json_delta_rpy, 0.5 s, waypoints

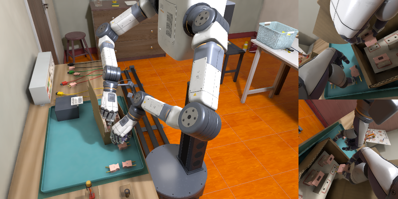R 440 71 95, 37 3 -93, 2 100 3, 7, tips 15 32 124, 16 63 125, 7 45 63, -10 43 56, -22 42 51. L 402 169 50, 0 0 -100, -99 -12 0, 29, tips 15 -16 125, 15 -77 126, 6 -43 74, -10 -40 66, -21 -39 59. Base. Camera 540 865 792, -29 -75 -59, -94 35 1

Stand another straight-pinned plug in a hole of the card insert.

{"right": {"position": {"x": 0.3, "y": -0.2, "z": -13.2}, "rotation": {"roll": 0.2, "pitch": -1.4, "yaw": -0.5}, "grip": 0.00, "thumb": {"thumb_x": 1.3, "thumb_y": 14.9, "thumb_z": -4.5}, "index": {"index_x": 2.5, "index_y": -16.6, "index_z": -5.5}, "middle": {"middle_x": 0.0, "middle_y": 0.0, "middle_z": -0.1}, "ring": {"ring_x": -0.3, "ring_y": -0.6, "ring_z": 0.1}, "little": {"little_x": 0.4, "little_y": 0.0, "little_z": -0.1}}, "left": {"position": {"x": -0.3, "y": 1.0, "z": -12.3}, "rotation": {"roll": 0.0, "pitch": 0.0, "yaw": -0.5}, "thumb": {"thumb_x": 0.1, "thumb_y": 0.3, "thumb_z": 0.0}, "index": {"index_x": 0.0, "index_y": -0.2, "index_z": 0.0}, "middle": {"middle_x": 0.0, "middle_y": 0.0, "middle_z": 0.1}, "ring": {"ring_x": 0.0, "ring_y": 0.0, "ring_z": 0.1}, "little": {"little_x": 0.3, "little_y": 0.0, "little_z": 0.1}}, "base": {"forward": -0.1, "left": -0.1, "turn_left": 0.0}}
